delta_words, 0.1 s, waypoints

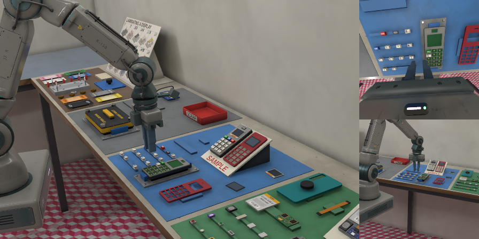R -124 554 1230, 0 100 0, 46 0 -89, 18. Base. Camera 631, -3 36 93, 100 7 0

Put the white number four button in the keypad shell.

R left 21 down 4 away 35 tipaway 0 open 3 B500500500
